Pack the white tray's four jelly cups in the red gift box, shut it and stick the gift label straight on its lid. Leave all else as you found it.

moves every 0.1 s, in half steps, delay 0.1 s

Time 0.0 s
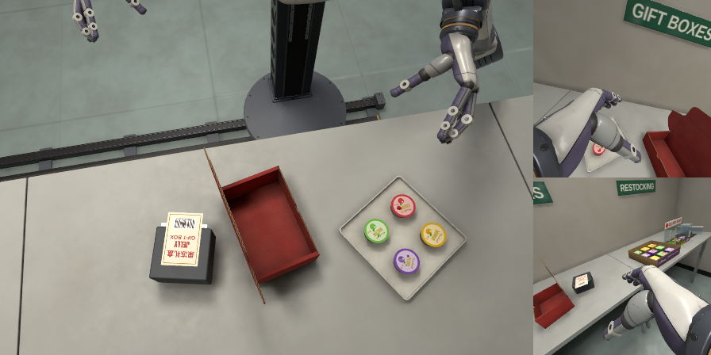C569 R421656397546566440431485429096t515488623i521606624m504606625r487607622l472604602e424703481 L564645336436558449449518584096t515512623i521394624m504394625r487393622l472396602e625690407

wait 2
Li501500500r500511501l500502501
Li502500500m501500500r500542494l502524507
Li502500500m502500500r502563467l506554496
Lr503549448l507560468
Lr502521458l505536455
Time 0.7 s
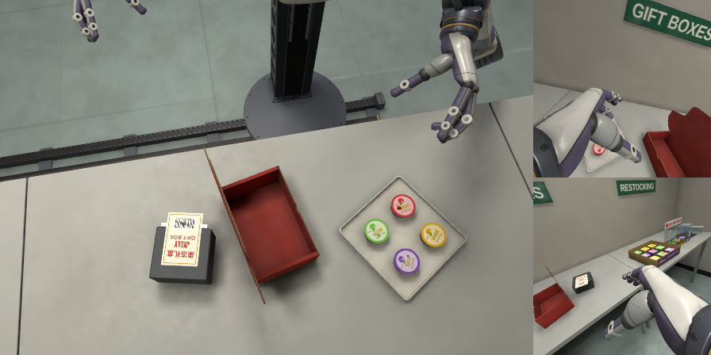C569 R421656397546566440431485429096t515488623i521606624m504606625r487607622l472604602e424703481 L564645336436558449449518584096t515512623i523395624m505394625r489452601l476440605e625690407

Ll501510466
Ll500499485
Lr500500498l501500496
Lr500500498l501500498 B500495500
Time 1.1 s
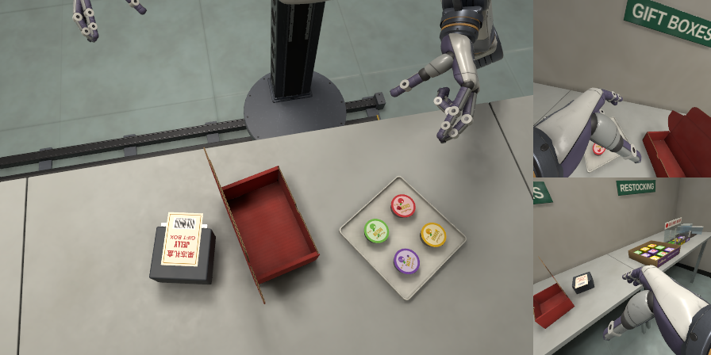C569 R421656397546566440431485429096t515488623i521606624m504606625r487607622l472604602e424703481 L564645336436558449449518584096t515512623i523394624m506394625r490461570l479462562e625690407

Lr500500498 B500483500
Lr500500498 B500467500
Ll500499499 B500454500
Lr500499499 B500448500
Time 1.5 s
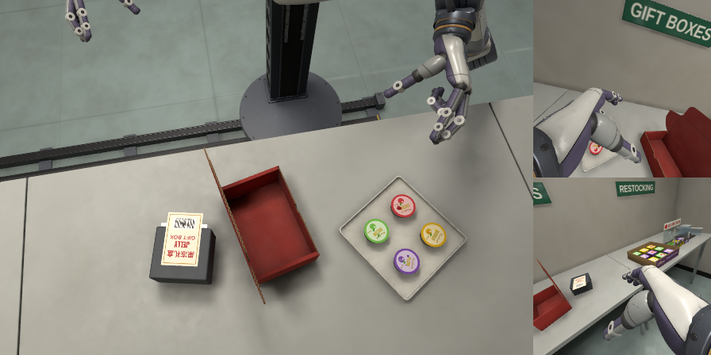C569 R412656396546566440431484429096t515488623i521606624m504606625r487607622l472604602e411703479 L556645334436557449449518584096t515512623i523394624m506394625r490461568l479462560e613690405

Lr500499499 B500447500
B500453500
B500464500
B500480500
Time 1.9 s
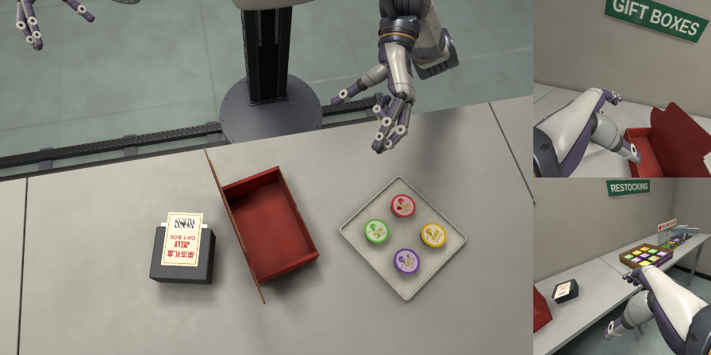C569 R389657391546566440431485429096t515488623i521606624m504606625r487607622l472604602e391703475 L533645330436558449449518584096t515512623i523394624m506394625r490460567l479461560e592690401

hold
hold
hold
hold
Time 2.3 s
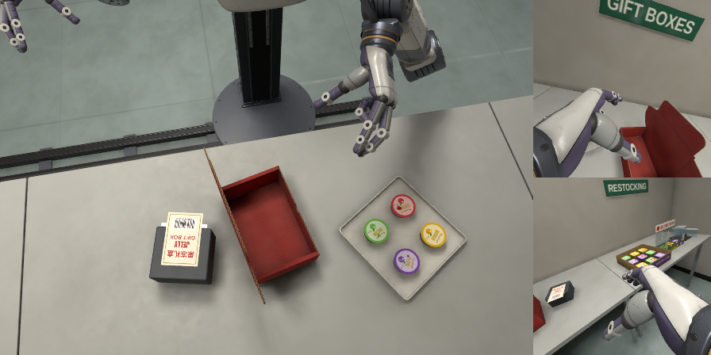C569 R387656391546566440431484429096t515488623i521606624m504606625r487607622l472604602e390703475 L531645330436557449449518584096t515512623i523394624m506394625r490460567l479461560e591690401

hold
hold
hold
hold
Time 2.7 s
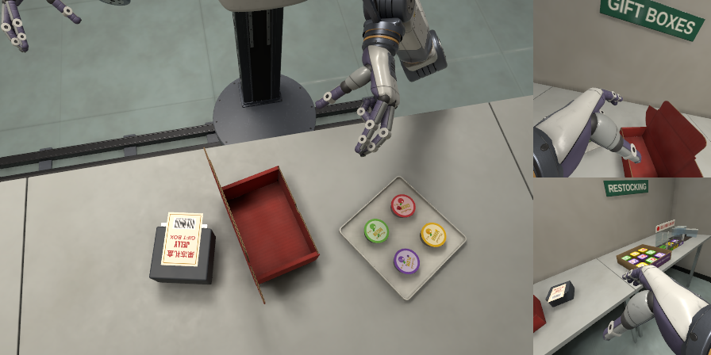C569 R387656391546566440431485429096t515488623i521606624m504606625r487607622l472604602e390703475 L530645330436558449449518584096t515512623i523394624m506394625r490460567l479461560e591690401

R502504487496490493500t500510501i500490501m500489500r500489500l500492504
R499510473493480484500t500512501i500488501m500488500r500488500l500491505
R501514460490470476500t500513501i500487500m500488500r500489500
R504514455488466473500t500512500i500489500m500488500r500488500l501493503
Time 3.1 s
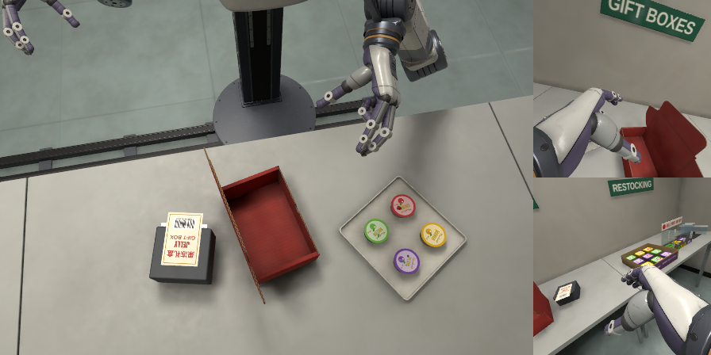C569 R387657387557560443437487423082t515498624i521594625m504596625r488596622l472597606e390705471 L530645330436558449449518584096t515512623i523394624m506394625r490460567l479461560e591690401

R508514448486464472500t500512500i500488500m500488500r500488500l501491503
R515516444488462473500t500511500i500488500m500488500r500488500l500490502
R526516438488462476500t500511500i500488500m500488500r500488500l500487501
R539514434489464483500t500510500i500489500m500488500r500488500l500489500
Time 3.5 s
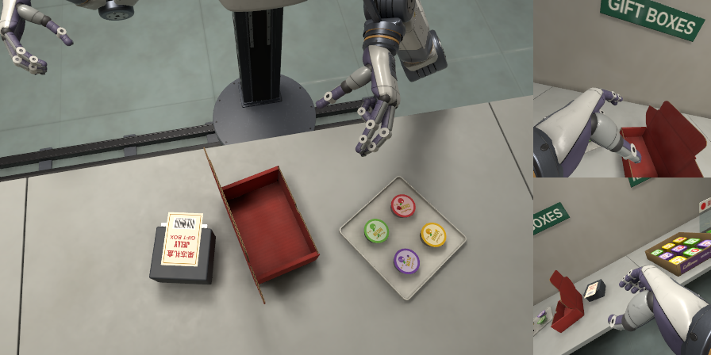C569 R391660377581541458458490410052t515513625i521579625m504581625r488581622l472585610e390708461 L530645330436558449449518584096t515512623i523394624m506394625r490460567l479461560e591690401

R558510430490466490500t500509500i500495500m500495500r500495500l500490499
R573506429493468496500t500502500i500497500m500496500r500496500l500497500
R583504433493472501500t500503500l500498500
R589502436493476507500t500504499i500496499m500497499l500499500
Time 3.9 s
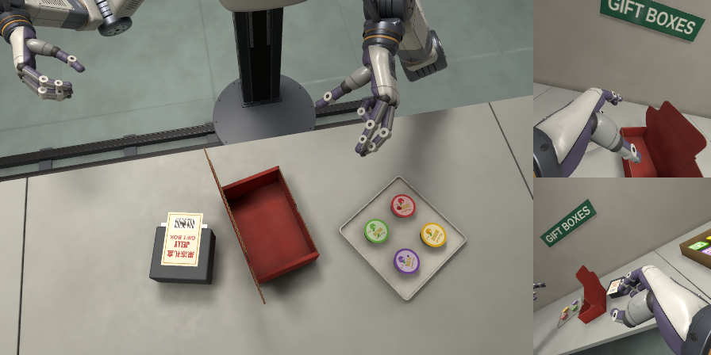C569 R404661363592533478482486403035t515521625i521571625m504572625r488572622l472575609e387709449 L530645330436558449449518584096t515512623i523394624m506394625r490460567l479461560e591690401

R594498442493478513500t500501500i500499500m500499500
R600494448494480517500t500501500
R601494455494484520500t500499500
R602494459495486524500i500501500
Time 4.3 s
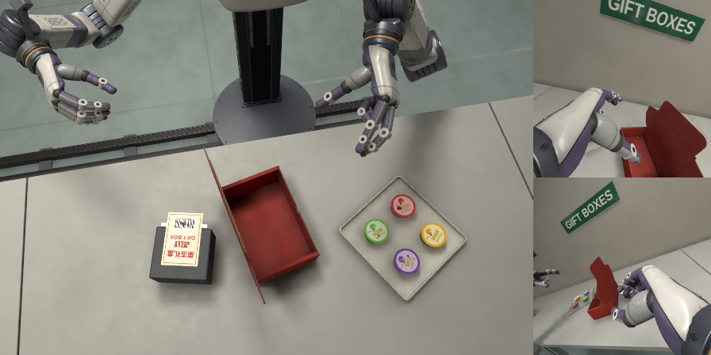C569 R425661351591541492500481402032t515523624i521570625m504570625r488571622l472573609e381704437 L530645330436558449449518584096t515512623i523394624m506394625r490460567l479461560e591690401

R607492463494488528500
R608494468494488531500
R606496475495490532500
R604498480495494535500e467410417
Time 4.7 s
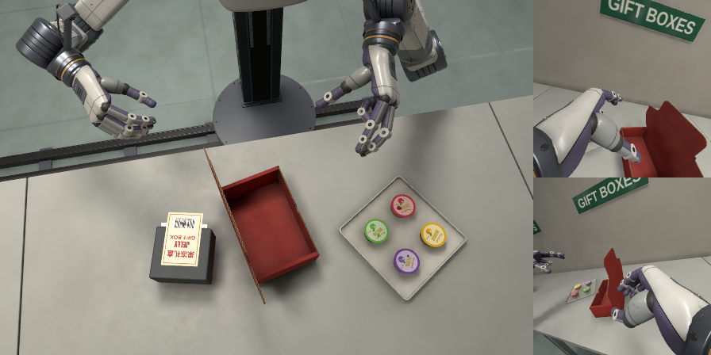C569 R447661344581558499514479403033t515523624i521571625m504570625r488571622l472573609e373689422 L530645330436558449449518584096t515512623i523394624m506394625r490460567l479461560e591690401

R595502486495496535500e483416413
R582506490495498532500e511450411
R576508493497498531500e547490399
R586514491498498538500e575504379
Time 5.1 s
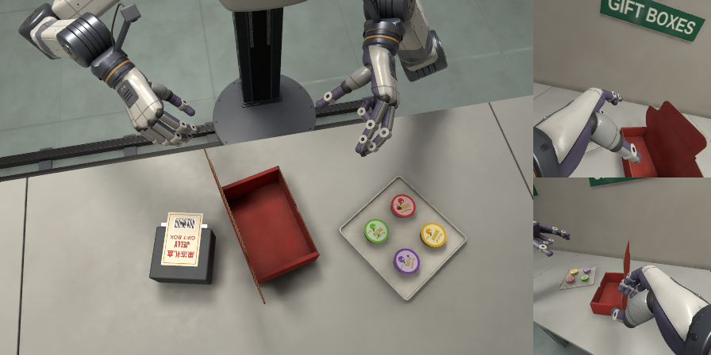C569 R465663341564577500523481404033t515523624i521571625m504570625r488571622l472573609e375679402 L530645330436558449449518584096t515512623i523394624m506394625r490460567l479461560e591690401

R598524492498498547500e598494369
R599534493496498551500e609482377
R592546494495498552500e603472397
R578558497494502551500
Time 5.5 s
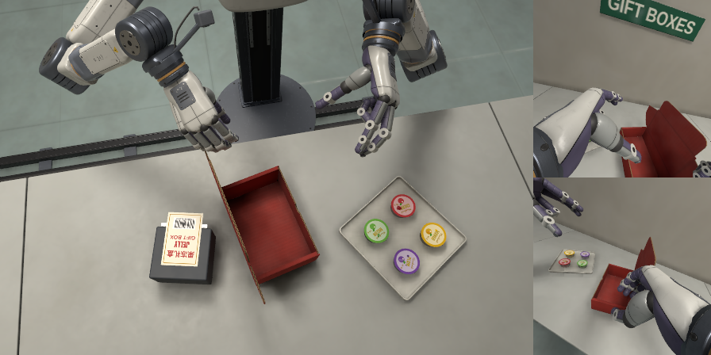C569 R484670339535594500530488405033t515523624i521571625m504570625r488571622l472573609e396676377 L530645329436558449449518584096t515512623i523394624m506394625r490460567l479461560e591690401

R568568501491506548500
R554572501491508537500
R540570498494510523500
R520564486501506507500
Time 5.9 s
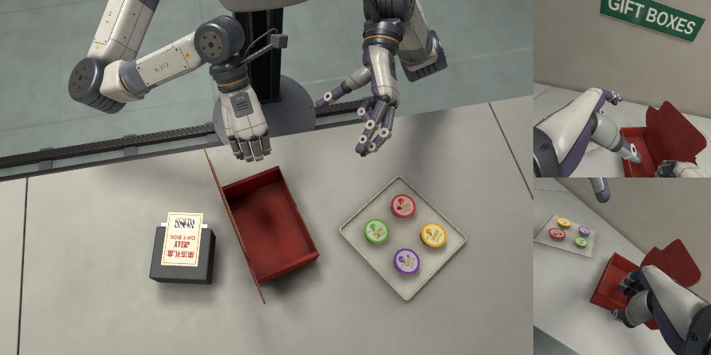C569 R496684339505600493528492404033t515523624i521571625m504570625r488571622l472573609e413676368 L531645330436558449449518584096t515512623i523394624m506394625r490460567l479461560e591690401

R503554475509502494500
R491542462516496488500
R486528457519490485500
R488514470513492487500
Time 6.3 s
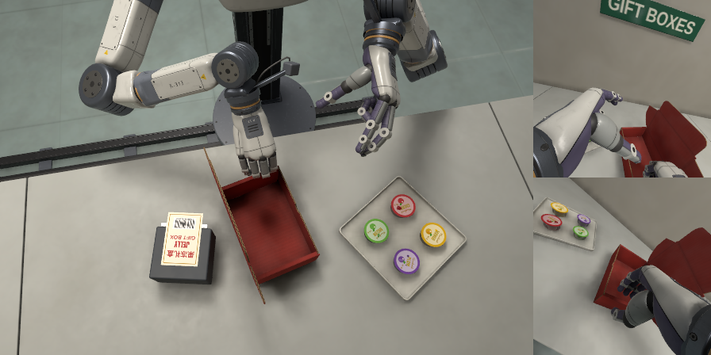C569 R497694333509600501528499404033t515523624i521571625m504570625r488571622l472573609e410680372 L530645330436558449449518584096t515512623i523394624m506394625r490460567l479461560e591690401

R495504489
hold
hold
R500514500
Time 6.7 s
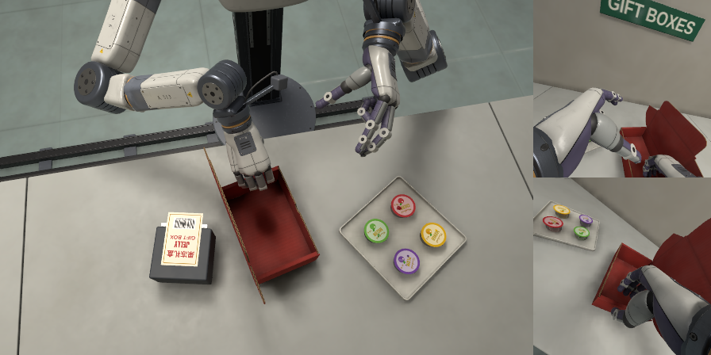C569 R496696331513599505531501405033t515523624i521571625m504570625r488571622l472573609e408681373 L530645330436558449449518584096t515512623i523394624m506394625r490460567l479461560e591690401

R500530500t500505500i500495500m500495500r500494500l500495500
R501538501
R501538501i500495500m500495500r500494500l500495500e493510510
R501532501t500504500i500495500m500495500r500494500l500495500
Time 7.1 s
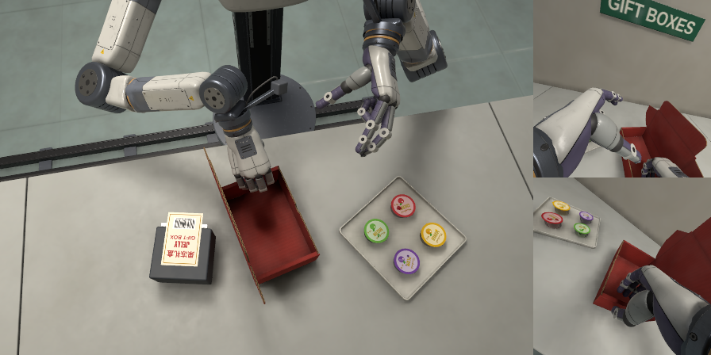C569 R496702331513599505531501405024t515527624i521566625m504566625r488566622l472569609e407684375 L530645330436558449449518584096t515512623i523394624m506394625r490460567l479461560e591690401

R500526500i500495500m500495500r500494500l500495500
Rt500504500i500495500m500494500r500494500l500495500
R500504500t500504500i500495500m500494500r500494500l500495500
Rt500504500i500495500m500494500r500500499l500495500
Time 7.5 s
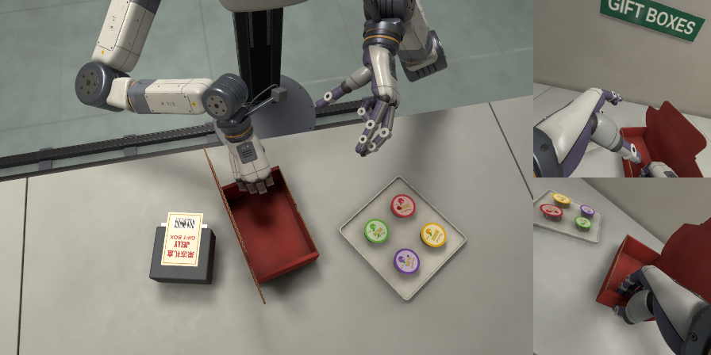C569 R496706331513599505531501405014t515531624i521560626m504559626r487559622l472562609e407685376 L530645330436558449449518584096t515512623i523394624m506394625r490460567l479461560e591690401

Rt500504500i500494500m500494500l500495500
Rt500499500i500494500m500499500l500495500
Ri500494500l501494500
Rt501511497i500496498m500496498l501497500
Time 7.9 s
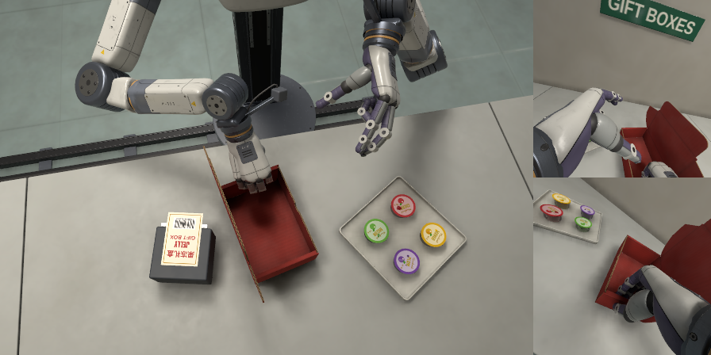C569 R496706331513599505531501405008t515531625i521554626m504555626r487559621l472556609e407685376 L530645330436558449449518584096t515512623i523394624m506394625r490460567l479461560e591690401

Rt502523493i499493496m500493497r500499500
R501500499500502500500t503529488i499490494m500492496r500498499l500499499
R504498501501504499500t502526489i499488494
R511496506501506499500t502525490i499486494m501491496
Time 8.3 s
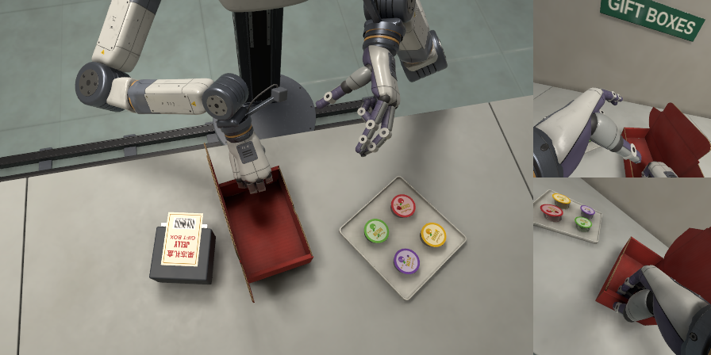C569 R496706331513599505530501405004t516535624i521555625m503555626r487558620l472555609e407685376 L530645330436558449449518584096t515512623i523394624m506394625r490460567l479461560e591690401

R522494512500512500500i499485494l501499500
R534494517499520501500
R546496525500526500500
R556498529500530500500
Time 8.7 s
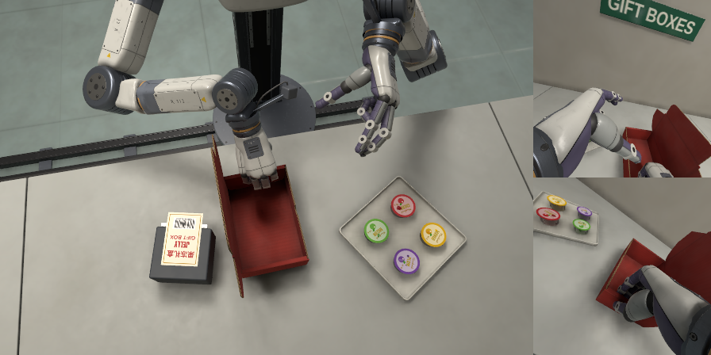C569 R502705334513599504519501402004t516536624i522555626m504554626r487557620l472554609e416687373 L530645330436558449449518584096t515512623i523394624m506394625r490460567l479461560e591690401

R560500528500530500500
R559500526500530500500
R552502525500526500500
R542504520500520500500
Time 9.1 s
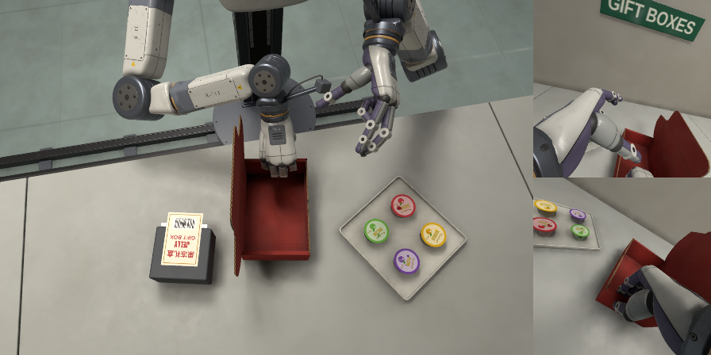C569 R514705339514599501498501400004t516536624i522555626m504554626r487557620l472554609e433690370 L530645330436558449449518584096t515512623i523394624m506394625r490460567l479461560e591690401

R528506512501514501500
R515506507501508501500t500524490l500498499
hold
hold
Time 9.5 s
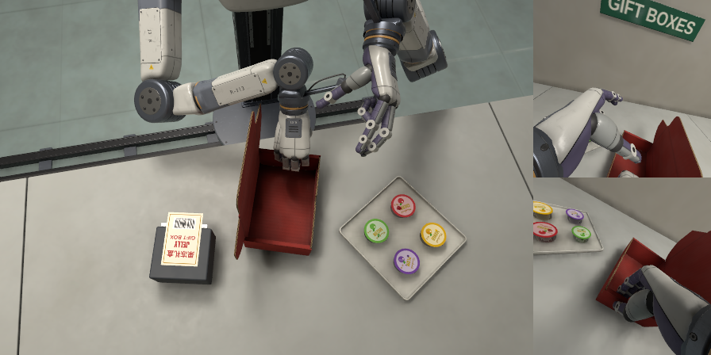C569 R519706342514599500489501401004t516535624i522554626m504554626r487557620l472553609e439691370 L530645330436558449449518584096t515512623i523394624m506394625r490460567l479461560e591690401

R500500500
hold
Rt500518494i498489496m501493497l501500500 L503504500t500495501i500507501m500506500
Rt500506498i499496499m500498499 L517518495503506497500t500488501i500515501m500512500
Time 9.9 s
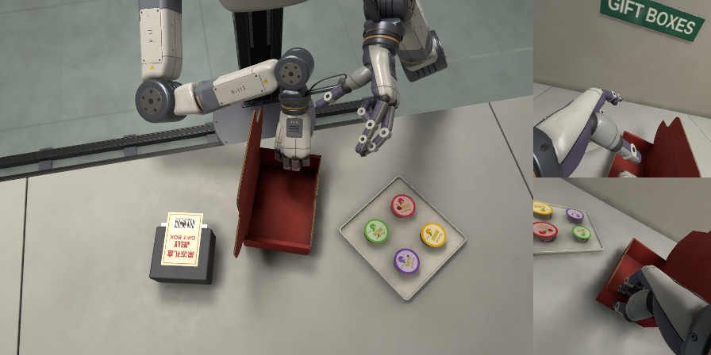C569 R519706342514599500489501401004t516535624i521555626m504554626r487557620l472553609e439691370 L530646330436558449449518584096t515511623i523397625m506395625r490460567l479461560e591690401

R500498500t500499500i500501500m500501500r500501500l500501500e499492496 L537536489504512493500t500487501i500514501m500512500
R500490500t500497500i501503500m500503500r500504500l500502500 L555552482507516490500t500489500i501504500m500511500
R501478499t500496500i501505500m500505500r500506500l499505500 L567566480509518489500t500495500i501503500m500505500
R503460500t499487500i500517500m500513499r500511501l499513500 L572570477509520489500i500500499m501500500
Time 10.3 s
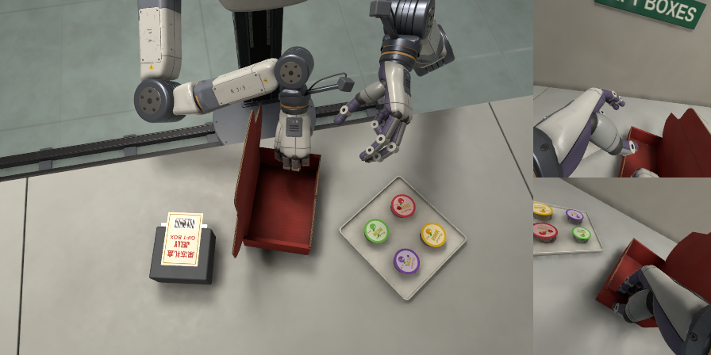C569 R519704342514599500489501401011t516532624i522558626m504558626r487561620l472556609e439689369 L541656327435564459459517590072t515496624i524409626m506410625r490460567l479461560e599692410

R506442500t499490500i500513500m500513500r500510501l500515500e513460476 L575574477510522487500t500492500i500505500m500503500r500500498l500500499
R510422499t499495500i499508499m500509500r500506501e511422459 L575576477510524487500t500499500i499500500m500501500r500500499l500501500
R513406496500498500500l501507500e508394453 L575576477510522487500t500494500i500504500m500504500r500500499l500500499
R511396497499496499500e503382458 L575574477510522487500t500502500i500499500m500501500r500500501l500500501
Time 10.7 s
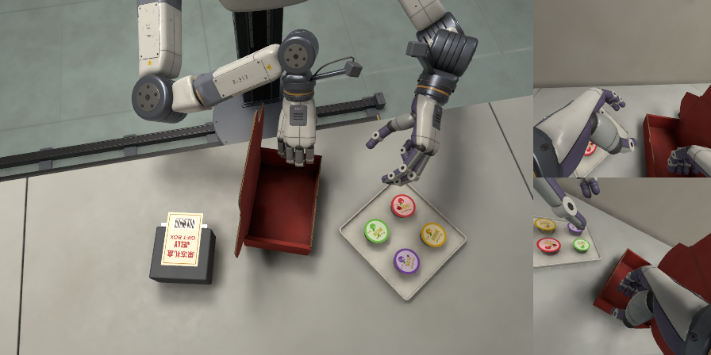C569 R521688341514599500489501401033t515523624i521570625m504570626r487571621l472571609e441675362 L557672322436572475476513596066t515492624i523412625m506411625r490460565l479461559e608692419

R507390499496496499500e498376466 L575576477512522486500t500502500
R496392499494494500500e482370476 L572576477510522485500i500499500m500499500
R483394497494492503500e470368487 L572574477509522486500
R466402494491492506500e455376499 L570572477510520487500
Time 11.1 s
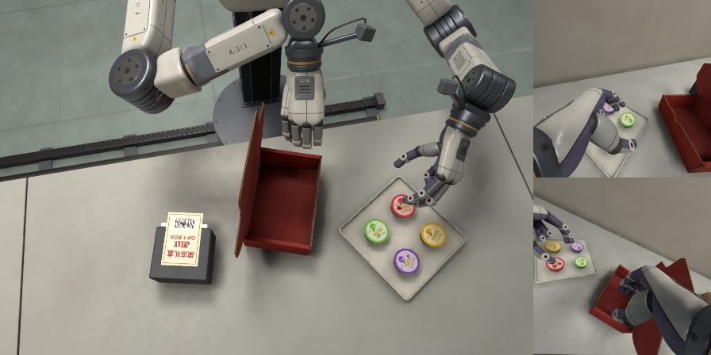C569 R521665341514599496494497400032t515523624i521571625m504570625r487571621l473573609e438647357 L573689318440580491494506600067t515494624i524412625m506412625r490460566l478461560e611690420

R452406494490492507500e442378512 L565568478509520486500
R436418492490492507500e425386526 L554560484507518487500
R425428489490490507500e410400537 L545546487506514492500
R414446486493488501500e393440542 L526524492503508494500
